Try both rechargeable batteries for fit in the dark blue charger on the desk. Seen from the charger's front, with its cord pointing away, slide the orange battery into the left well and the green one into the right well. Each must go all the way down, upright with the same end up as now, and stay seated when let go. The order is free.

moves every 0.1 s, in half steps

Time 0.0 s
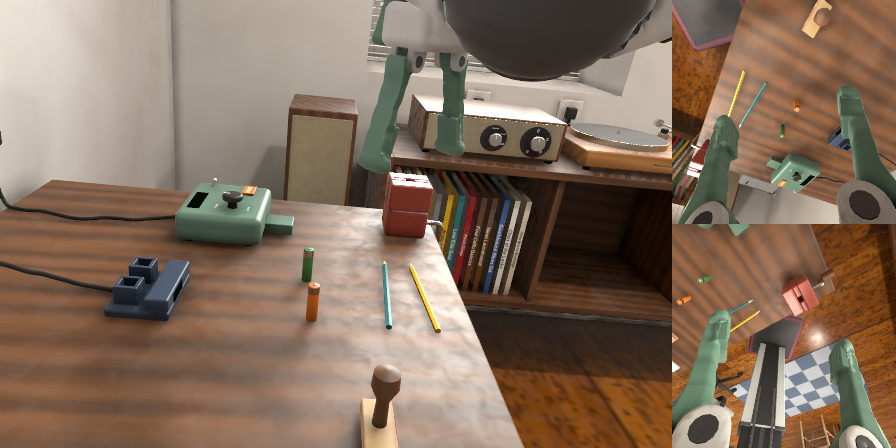C523 R529512454500600500571500570100e587476451 L522531366500600500429500430100e522494309

hold
L501500502500498500500
L498504507502492499500
L492508517508480500500
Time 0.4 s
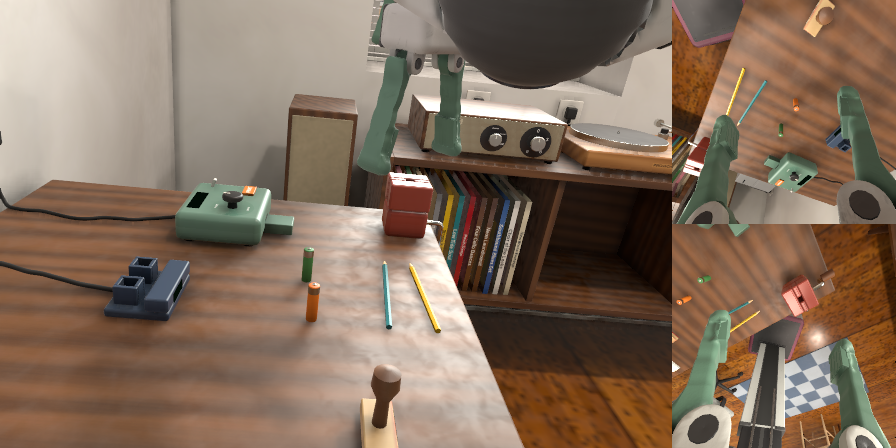C523 R529512454500600500571500570100e587476451 L522532367500600501432501426100e522495310

L487514528512466499500
L483520538515452496500
L479524547519440493500
L475528554522428490500
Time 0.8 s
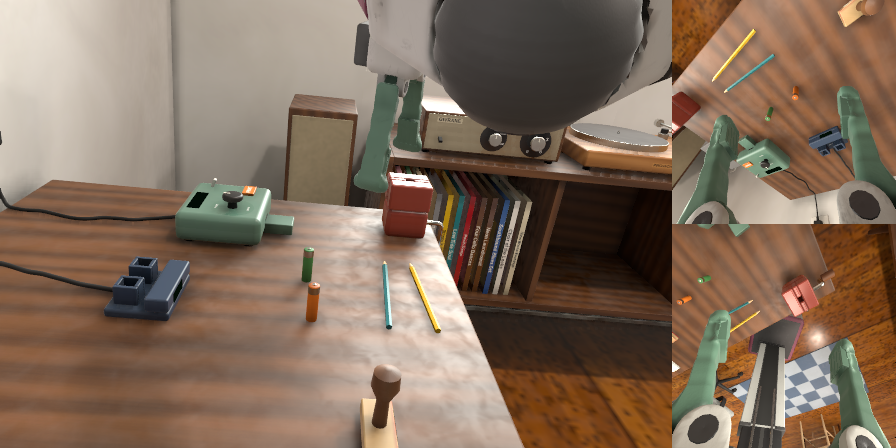C523 R529512454500600500571500570100e587476451 L518537376501599514467514407100e523500312

L470532558524420488500
L466534560525414485500
L464538561526408481500
L464542559524404475500
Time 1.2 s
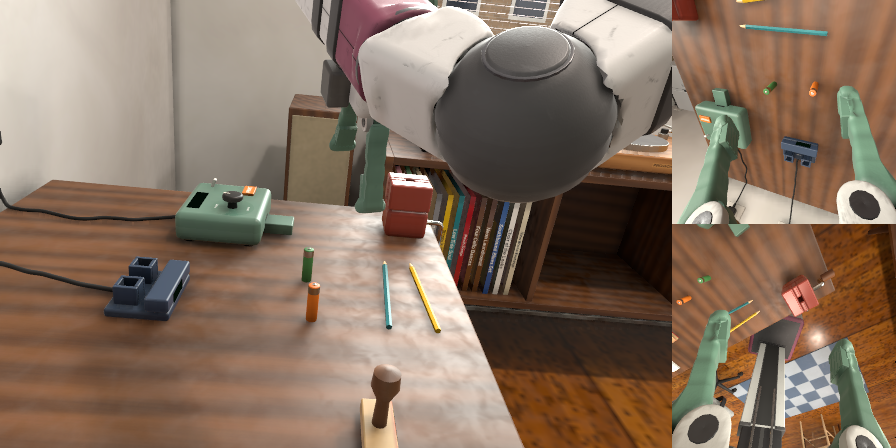C523 R529512454500600500571500570100e587476451 L510545389499595533536531412100e526511317

L465546557523404471500
L467548554523408469500
L471548549521412470500
L476548543519416470500
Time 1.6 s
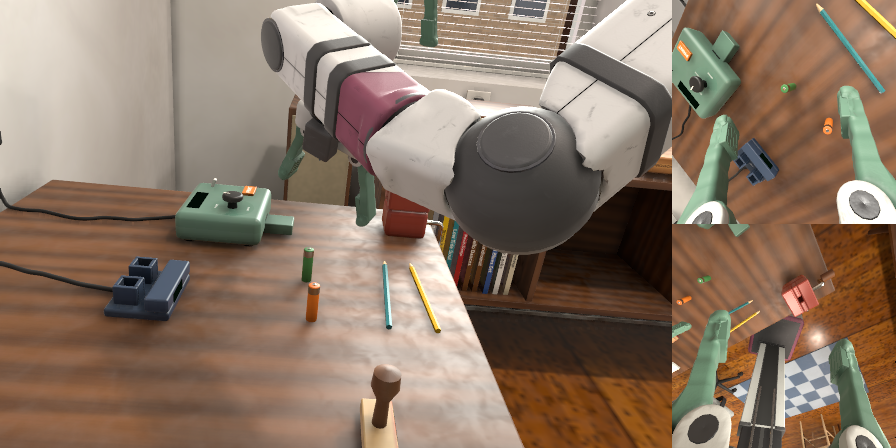C523 R529512454500600500571500570100e587476451 L503556401493589545589526462100e531521324

L480548536517424471500
L485544531516432473500
L490538525514442476500
L495532520511454479500
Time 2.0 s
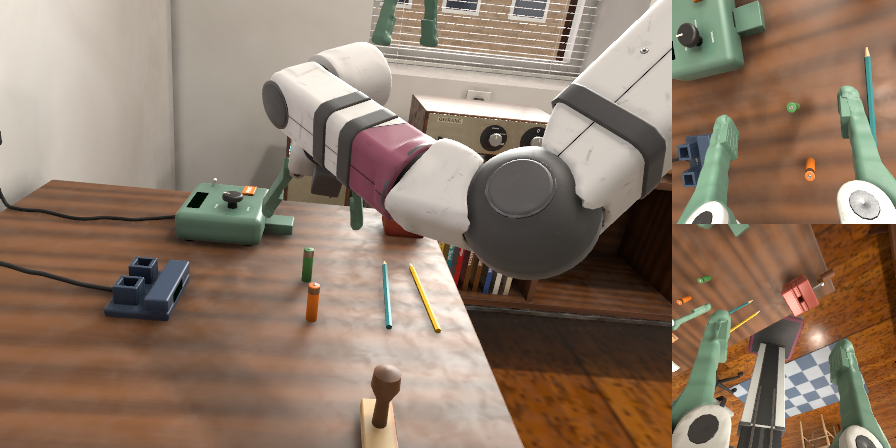C523 R529512454500600500571500570100e587476451 L500565408488586550599507511100e536528329

L498526515508466483500
L499516511506478490500
hold
L500500500500498500500
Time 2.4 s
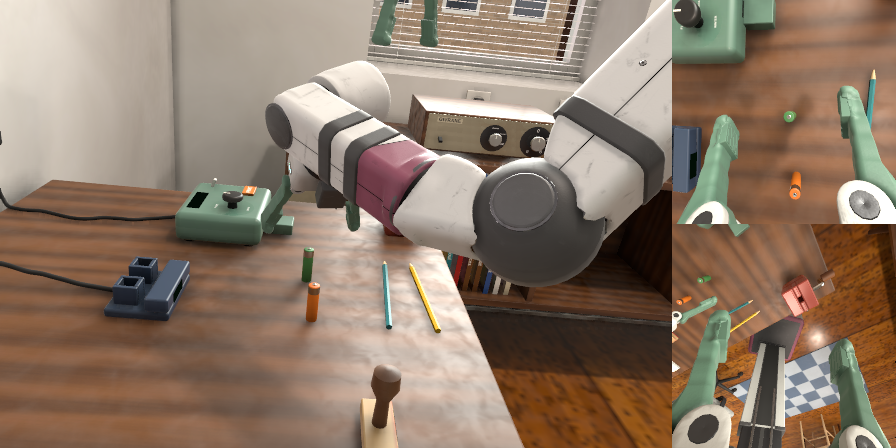C523 R529512454500600500571500570100e587476451 L499569409487585551597500525100e538530331

hold
hold
L501516502500500500460
L501534502500500500460
L500544500500500500460
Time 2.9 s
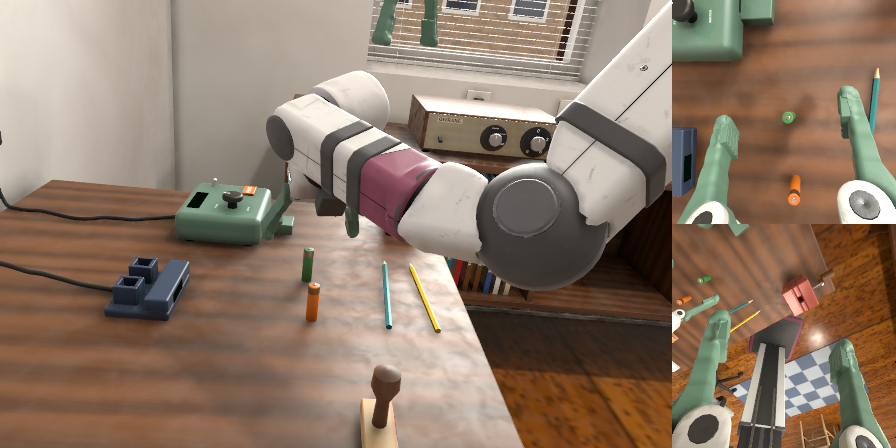C523 R529512454500600500571500570100e587476451 L500572410487585551597500525100e539532332

L500544500
L500532500501500502460
L500520500501500502460
L502508499500500500460
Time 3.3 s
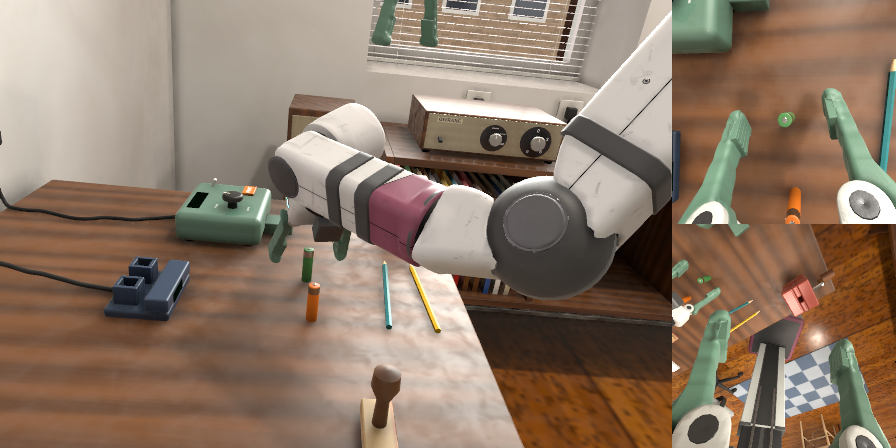C523 R529512454500600500571500570100e587476451 L499580410486585551597500525069e542534333

L502502499500500500462
L499500498500500500460
L500500500500500500460
L500498500500500500460
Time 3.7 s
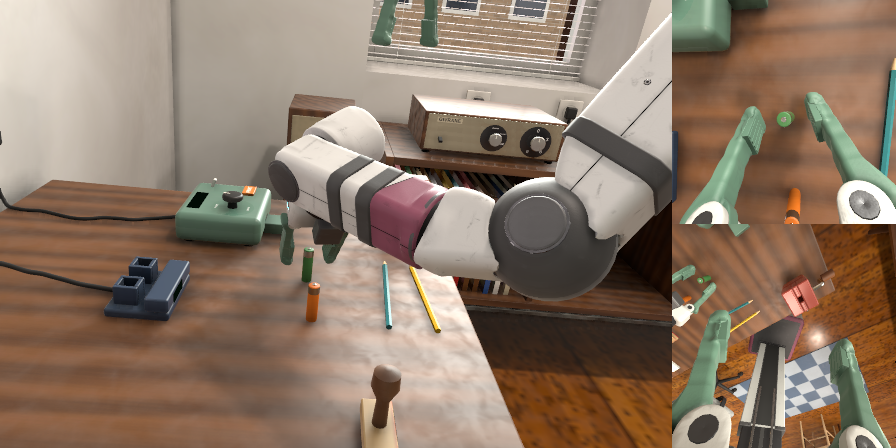C523 R529512454500600500571500570100e587476451 L500580410487585551597500525038e542534333

L500498500500500500462
hold
hold
hold
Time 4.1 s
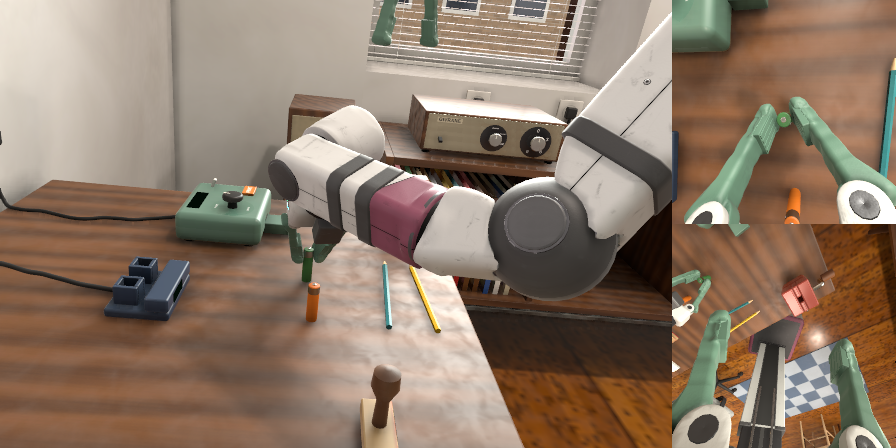C523 R529512454500600500571500570100e587476451 L499580410487585551597500525013e542534333

hold
hold
hold
L498484499
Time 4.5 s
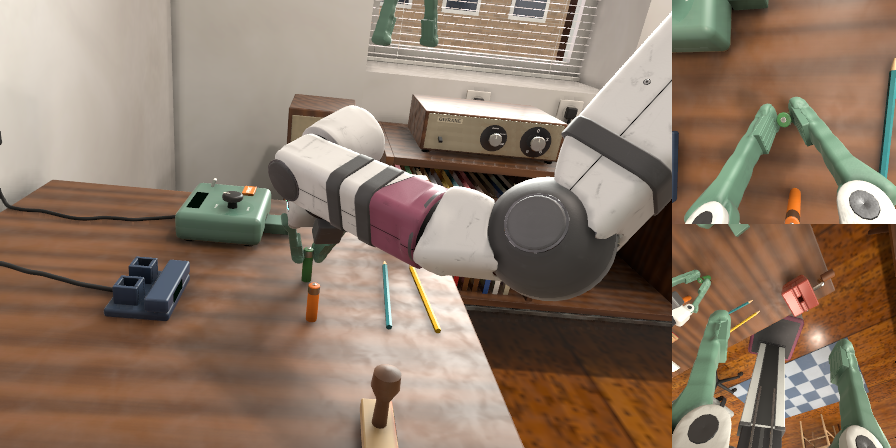C523 R529512454500600500571500570100e587476451 L499580410487585551597500525012e542534333

L491468498
L474454494500494500500
L454446489500486500500
L436450486500476500500
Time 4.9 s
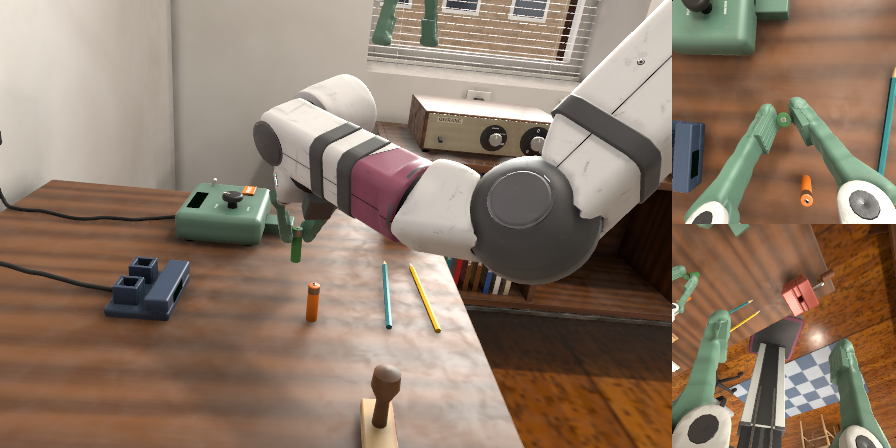C523 R529512454500600500571500570100e587476451 L494570408484585551595500530012e536529331

L423462481500468500500
L421474481500466500500
L425482482500466500500
L425488482501464502500
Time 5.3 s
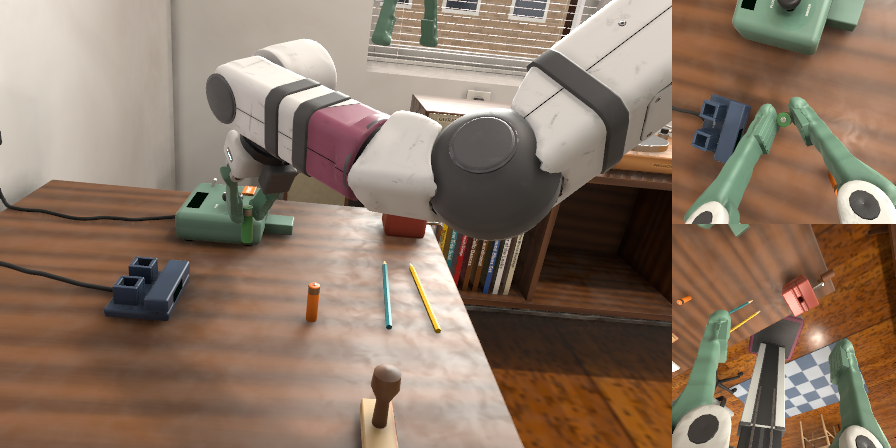C523 R529512454500600500571500570100e587476451 L477564404473585545585499553012e529522333

L425492482501464502500
L425498480499466502500
L420502479499466502500
L418510480501470502500
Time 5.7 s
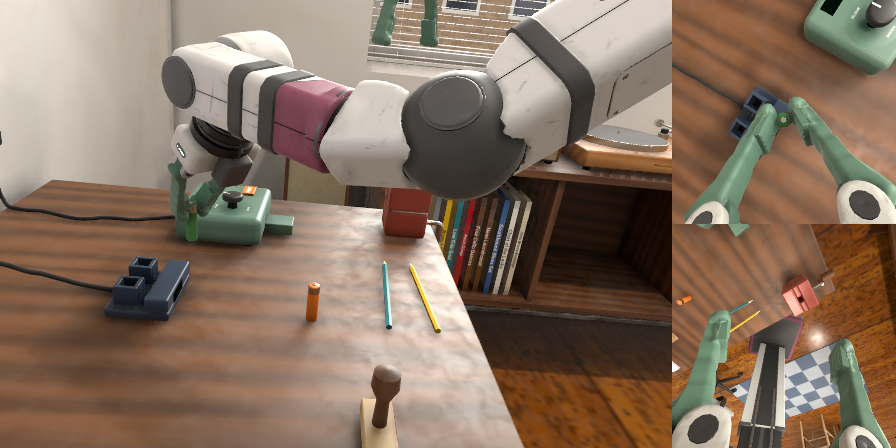C523 R529512454500600500571500570100e587476451 L459563400462585536568500573012e523517338

L425518482501476502500
L449524486498484501500
L473524493498492501500
L491516498
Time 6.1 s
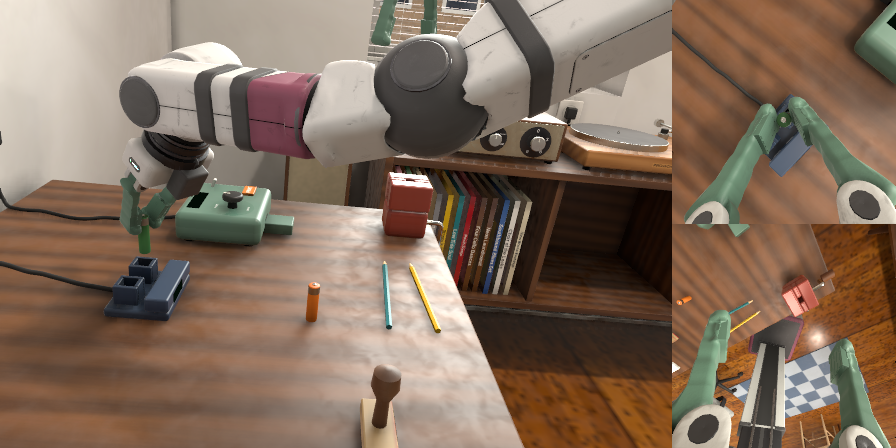C523 R529512454500600500571500570100e587476451 L447568397457585531558500582012e519513346

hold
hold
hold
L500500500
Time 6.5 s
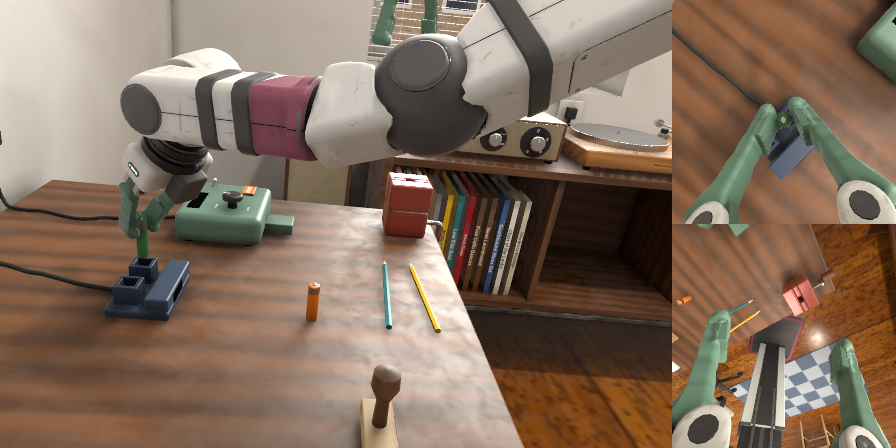C523 R529512454500600500571500570100e587476451 L447569397457585531558500582012e520513346

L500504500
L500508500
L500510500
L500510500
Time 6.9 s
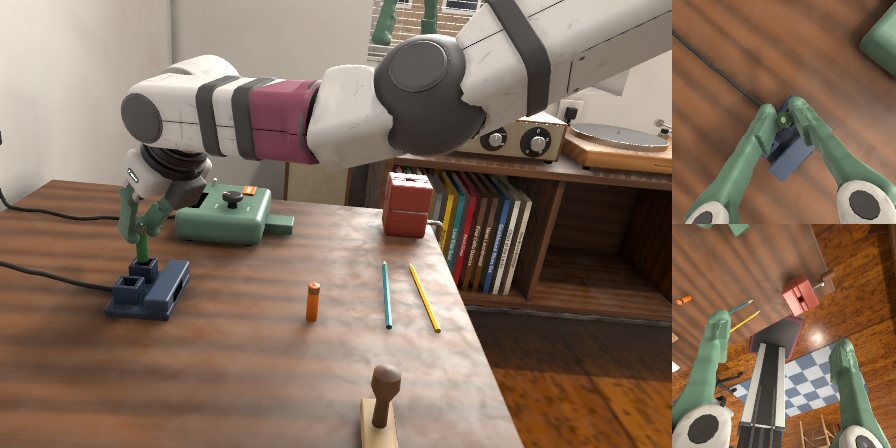C523 R529512454500600500571500570100e587476451 L447571396457585530558500582012e520514347

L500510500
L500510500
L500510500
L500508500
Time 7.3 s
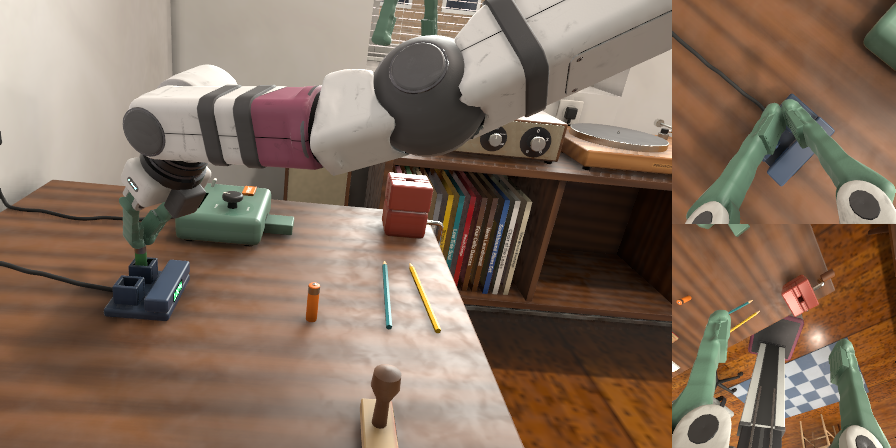C523 R529512454500600500571500570100e587476451 L447573396457585531558500582000e520514348

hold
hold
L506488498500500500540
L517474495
